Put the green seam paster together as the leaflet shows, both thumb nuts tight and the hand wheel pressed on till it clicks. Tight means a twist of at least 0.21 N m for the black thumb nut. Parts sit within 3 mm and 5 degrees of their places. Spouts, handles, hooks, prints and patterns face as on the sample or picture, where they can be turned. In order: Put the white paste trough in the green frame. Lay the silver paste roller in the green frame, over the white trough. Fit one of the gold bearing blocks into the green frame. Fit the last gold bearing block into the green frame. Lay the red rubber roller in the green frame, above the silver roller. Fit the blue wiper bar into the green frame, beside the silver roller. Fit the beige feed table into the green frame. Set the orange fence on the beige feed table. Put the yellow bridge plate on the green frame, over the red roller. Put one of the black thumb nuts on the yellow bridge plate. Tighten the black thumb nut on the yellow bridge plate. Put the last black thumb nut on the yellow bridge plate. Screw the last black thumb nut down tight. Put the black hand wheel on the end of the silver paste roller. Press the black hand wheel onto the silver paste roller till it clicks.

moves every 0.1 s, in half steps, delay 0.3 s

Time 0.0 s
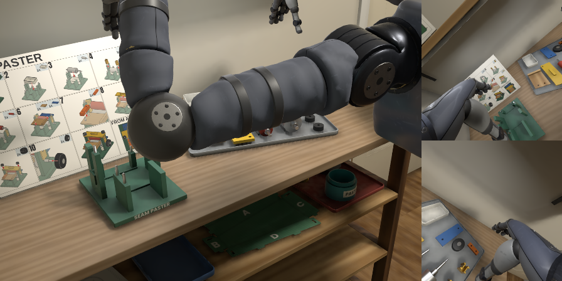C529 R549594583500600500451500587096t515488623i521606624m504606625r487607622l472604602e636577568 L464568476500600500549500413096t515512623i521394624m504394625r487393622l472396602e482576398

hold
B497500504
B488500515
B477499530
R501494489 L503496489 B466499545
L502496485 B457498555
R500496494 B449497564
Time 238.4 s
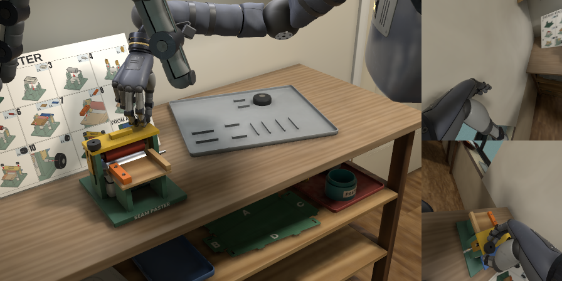C529 R460616490500600500488500401029t515524625i524569625m506569626r490540565l479539560e535575530 L482526321500600500599500489096t515512623i521394624m504394625r487393622l472396602e555533290

hold
R502500501500500500500
hold
Rt500506500i500495500m500494500
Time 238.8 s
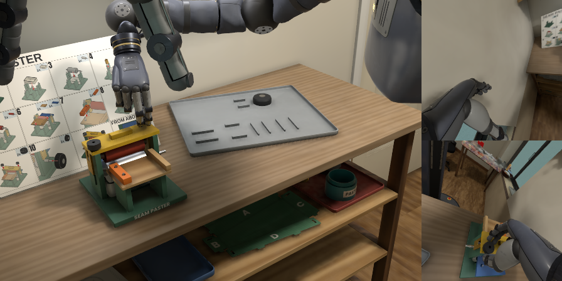C529 R460616490500600500522500402029t515524625i524569625m506569626r490540566l479539560e527571526 L482526320500600500599500489096t515512623i521394624m504394625r487393622l472396602e555533290

R499502498500502500500
R500502500500506500500t500506500i500495500m500494500
R500500500500510500500t500500499i500494500m500499500
R500500500500524500500t500504499i500498500m500497499
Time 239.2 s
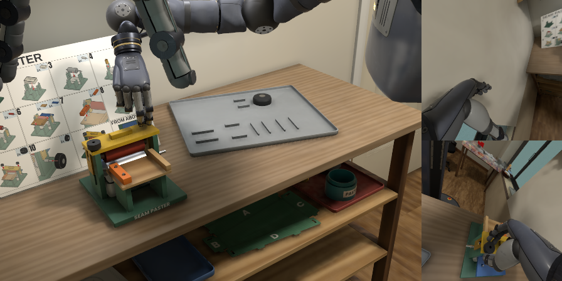C529 R460616490500600500521500402023t515527625i524565626m506565626r490540566l479539560e527571526 L482526320500600500599500489096t515512623i521394624m504394625r487393622l472396602e555533290

R501500502500546500500t501511497i499496498m500494497r500500499l500501499
R501500502500570500500t502518495i499495497m500492496r500500497l500500497
R501500502500588500500t503518495i499493497m500491496l501500497
R501500502500598500500i499493498r500500497l501500497
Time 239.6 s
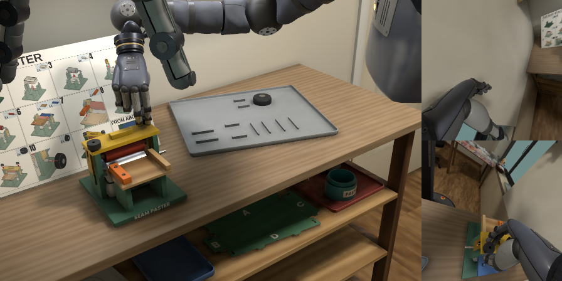C529 R460616490500600500502500400021t514527625i524563626m506564626r490540565l479539559e532573528 L482526320500600500599500489096t515512623i521394624m504394625r487393622l472396602e555533290

R502500499500602500500r499500497l501501497e569532518
R502500499500604500500
R500500500500604500500r500500497l500500498
R499500498500602500500t502516496r500501497l500500498e526544468
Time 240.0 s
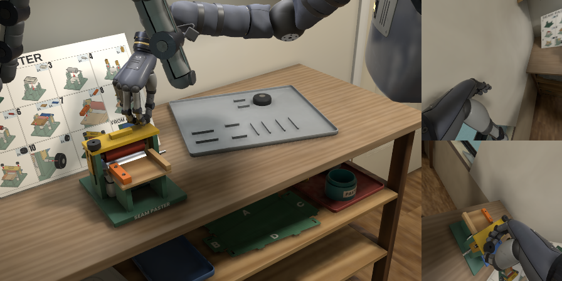C529 R460616490501600500436501423020t515529624i524563625m506564625r490540561l479539556e547580535 L482525321500600500599500489096t515512623i521394624m504394625r487393622l472396602e555533290

R501500498500602500500
R499500498502604499500
R499500498502604499500t503516495r500501498l500501499
R500500500502604499500
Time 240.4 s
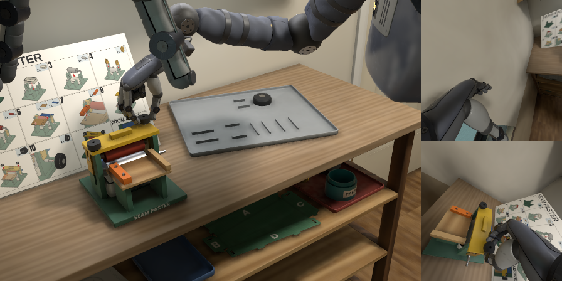C529 R460616490500600499401500489020t515529624i524563625m506564626r490541558l479540553e553589529 L482526321500600500599500489096t515512623i521394624m504394625r487393622l472396602e555533290

R500500500502604499500
R499500498501604498500r499501499l500501499
R499500498501604498500
R499498498501580498500
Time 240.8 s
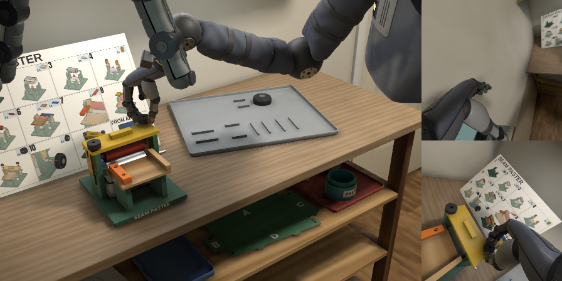C529 R460616490499600499421500562020t515529624i524563625m506564625r490542557l478541552e547596510 L482526320500600500599500489096t515512623i521394624m504394625r487393622l472396602e555533290

R499498498501538498500
R500498500501510498500
hold
hold
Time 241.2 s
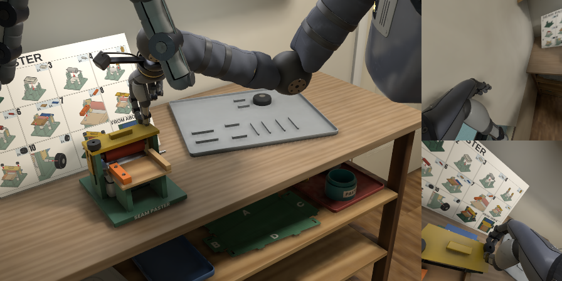C529 R460616490499600499466500594020t515529624i524563625m506564625r490542556l478542551e539596496 L481526320500600500599500489096t515512623i521394624m504394625r487393622l472396602e555533290

R499500498500488500500t501508498i499496499m500495498e504498515
R499500498500472500500t499500500i500499500m500499500
R500500500500444500500t500498500i500502500m500501500
R500500500500416500500t500498500i500503500m500503500
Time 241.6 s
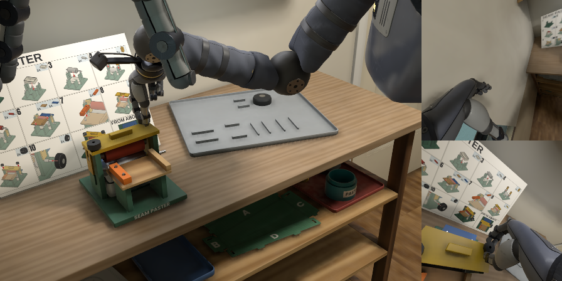C529 R460616490500600500460500592020t515529624i524563625m506564625r489542556l478542551e539596497 L482526320500600500599500489096t515512623i521394624m504394625r487393622l472396602e555533290

R502500499499404498500t500497500i500504500m500504500
R502502501499404498500e543484590
R502502501498404501500
R502502501498402501500i500501500m500501500r500500503l500499501
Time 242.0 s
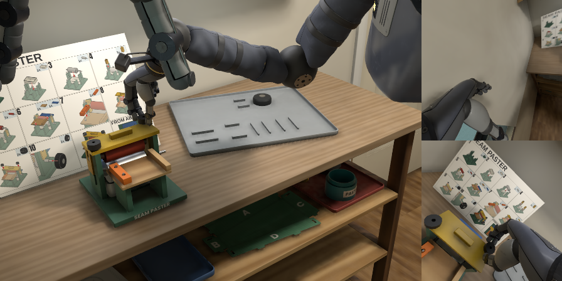C529 R460616490500600500420500560026t515526625i524566625m506567626r489542556l478542551e547596510 L482526320500600500599500489096t515512623i521394624m504394625r487393622l472396602e555533290

R501498502498402501500r500499504l501498505
R501498502498404501500i500501500r500498507l500499504
R501500502498404501500t500501500l500499503
R499500502498404501500r500501503l500500502
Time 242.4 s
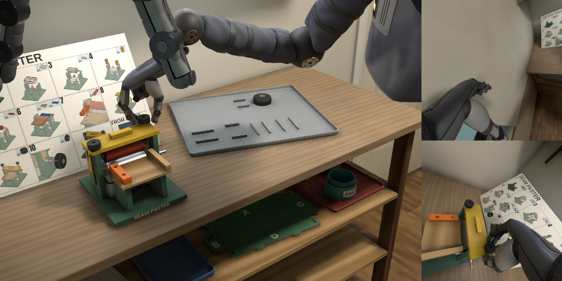C529 R460616490500600501400500491029t515524625i524568625m506569626r490542558l478540553e553589528 L482526321500600500599500489096t515512623i521394624m504394625r487393622l472396602e555533290

R499500502498404499500r500500502
R498500501498402499500r500500502l501500502
R498500501498402501500
R498498501498404501500r500500502l501500502
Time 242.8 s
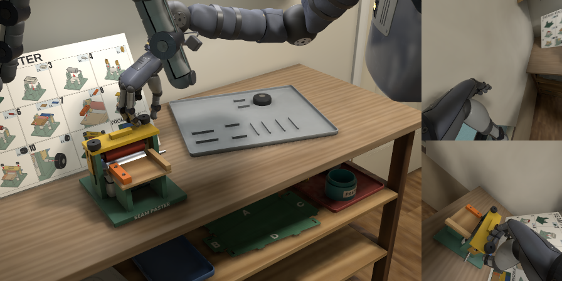C529 R460616490500600501431501428029t515525625i524569625m506569626r490541564l478540557e548579536 L482526321500600500599500489096t515512623i521394624m504394625r487393622l472396602e555533290

R500498500500404500500
R500498500500410500500
R500498500500442500500l500499501
Rr500499500
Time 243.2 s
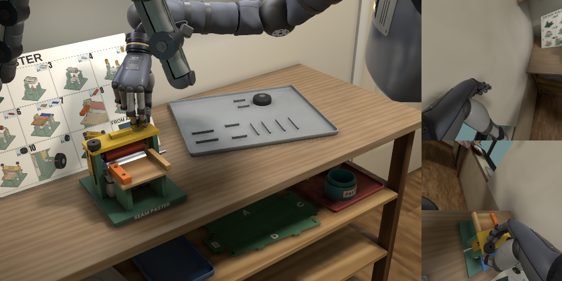C529 R460616490500600500497500400029t515525625i524569625m506569626r490541566l479540559e533573530 L482526321500600500599500489096t515512623i521394624m504394625r487393622l472396602e555533290

hold
hold
R500500500500502500500t500506500i500495500m500494500
R498502501500504500500
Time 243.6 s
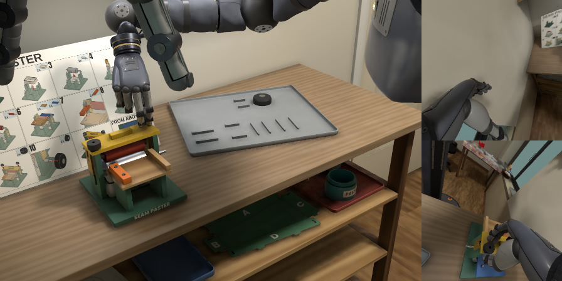C529 R460616490500600500522500403029t515525625i524569625m506569626r490540566l478539560e527570526 L482526320500600500599500489096t515512623i521394624m504394625r487393622l472396602e555533290

R498500501500508500500t500506500i500495500m500494500
R500500500500514500500t500502499i499499500m500498499
R502500499500534500500t500508498i499497499m500496498r500500499l501501499
R502502499500558500500t501514496i499494498m500494497r500500497l501500497
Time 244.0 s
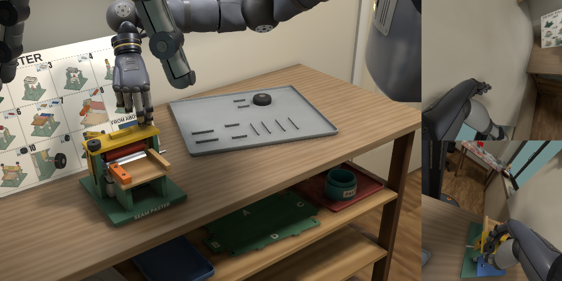C529 R460616490500600500518500402022t516528625i524565626m506565626r490540566l478539560e528570526 L482526320500600500599500489096t515512623i521394624m504394625r487393622l472396602e555533290

R501502502500580500500t502518495i499492498m500493497
R502500499500596500500t503517495i499493498r500500497l501500497
R502500499500602500500t503517495i498492498m499492497r500500497l501501497
R502500499500602500500e562530516
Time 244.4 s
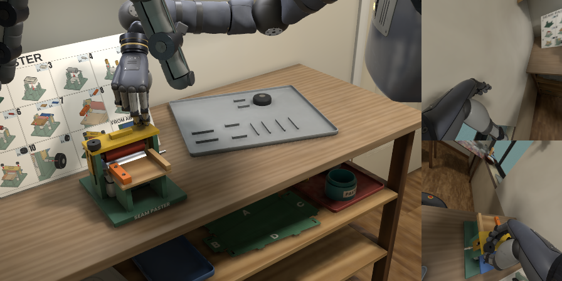C529 R460616490501600500479500402020t514529624i524564625m507564625r490540564l479539557e537575532 L482526321500600500599500489096t515512623i521394624m504394625r487393622l472396602e555533290

R501500498500602500500t504516495r500500497l500500498
R499500498500604500500r500501497l500500498
R499500498501604502500e518546458
R499500498502604501500
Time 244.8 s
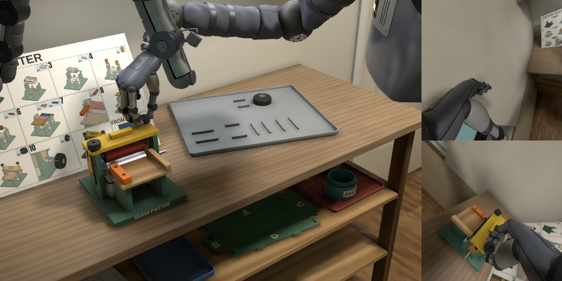C529 R460616490501600500417501444019t514530624i523564625m506564625r490540561l479540554e550581536 L482526321500600500599500489096t515512623i521394624m504394625r487393622l472396602e555533290

R499500498502604499500r500501498l500501498
R499500498501604498500
R499500498501604498500
R499500498502604499500r500501499l500501499
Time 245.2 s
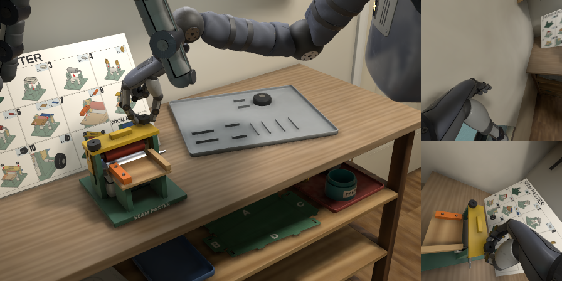C529 R460616490500600499404500527019t515530624i523564626m506563625r490541558l479540552e552591524 L482526321500600500599500489096t515512623i521394624m504394625r487393622l472396602e555533290

R499498498502604499500
R499498498501598498500e444494416
R499498498501562498500r499501499
hold
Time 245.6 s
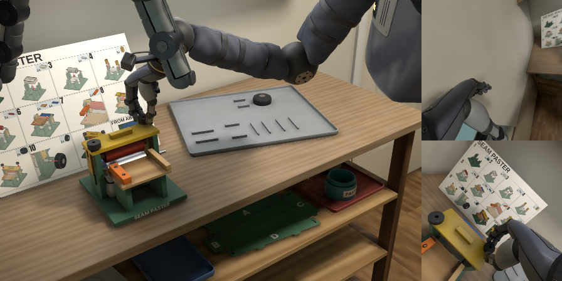C529 R460616490499600499442500582019t515529624i523564626m506563625r490542557l478541551e543596504 L482526320500600500599500489096t515512623i521394624m504394625r487393622l472396602e555533290

hold
R500498500501488498500t503513497i499494498m500495498
R500500500499472498500t501504499i500498499m500498499
R500500500499444498500t499499500i500501500m500501500
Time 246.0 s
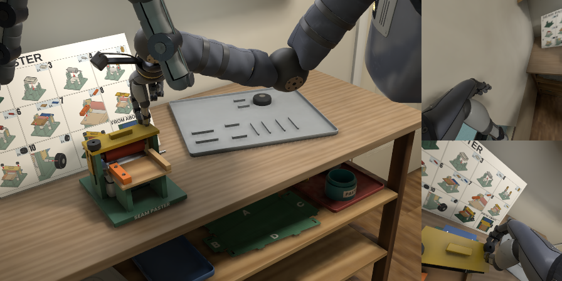C529 R460616490499600500466500594019t515529624i523564626m506563625r490543556l478542551e538595498 L482526320500600500599500489096t515512623i521394624m504394625r487393622l472396602e555533290

R500500500500418500500t499498500i500502500m500503500
R500500500500404500500t499497500i500503500m500504500
R502500499500402500500t499497500i500503500e544482592
R502500499498404501500m500502500
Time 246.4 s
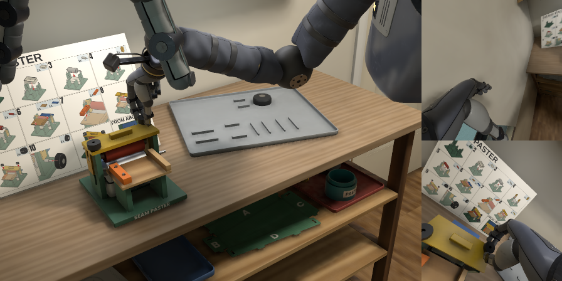C529 R460616490500600500426500567024t515527625i523566626m506566625r490543556l478542551e544596507 L482526320500600500599500489096t515512623i521394624m504394625r487393622l472396602e555533290

R501500502498404501500t500499500m500502500r500499504l500499503
R501500502498404501500
R501502502499404498500r501497504l501498506
R499500502499404498500r500499505l501499503
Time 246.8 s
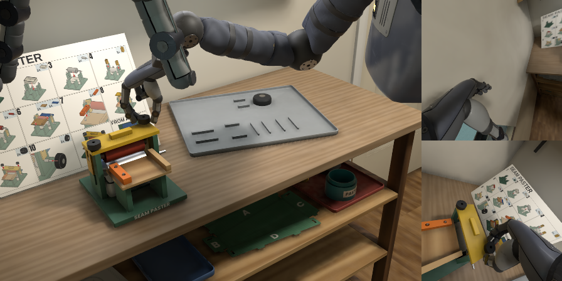C529 R460616490500600500400500509029t514525625i523569626m506568625r490542557l478541551e552590526 L482526320500600500599500489096t515512623i521394624m504394625r487393622l472396602e555533290

R499500502498404501500
R499500502498404501500r500500504l500500502
R499500502498404499500
R498500501498402499500t501500500r500500502
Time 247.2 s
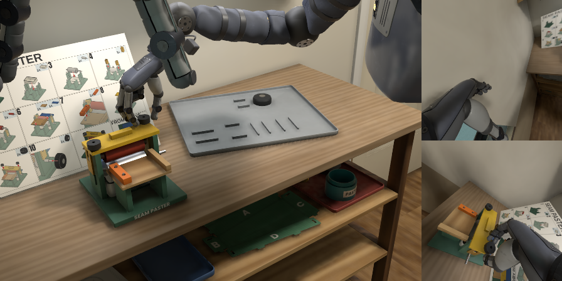C529 R460616490500600501425501434029t514525624i523569626m506569625r490540563l478540556e550580536 L482526321500600500599500489096t515512623i521394624m504394625r487393622l472396602e555533290

R500500500500402500500l501500502
R500498500500402500500r500500501
R500498500500410500500
R500498500500444500500
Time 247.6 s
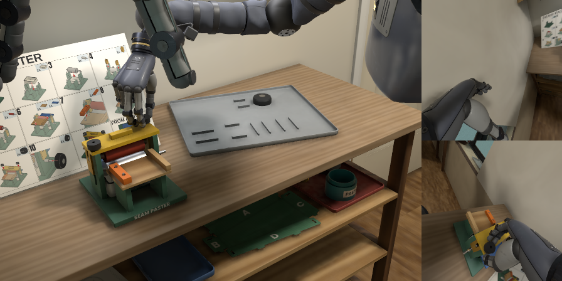C529 R460617490500600501489500401029t515525625i523569626m506569625r490540566l479539559e537574533 L482526321500600500599500489096t515512623i521394624m504394625r487393622l472396602e555533290

R500500500500480500500
R501500502
R501500502500500500500
hold
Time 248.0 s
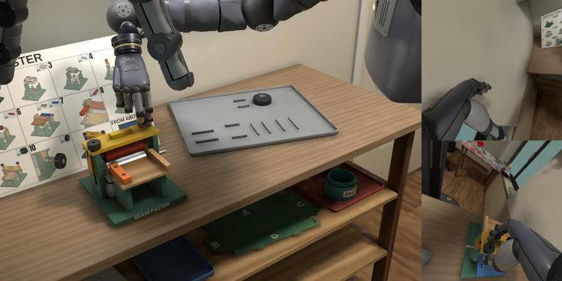C529 R460616490500600500523500403029t515525625i523569626m506569625r490540566l479539559e527569527 L481526320500600500599500489096t515512623i521394624m504394625r487393622l472396602e555533290

Rt500505500i500495500m500496500
R500500500500502500500i500494500m500495500
R500500500500504500500t500505500i500494500m500495500
R500500500500508500500t500500499i500494500m500495500
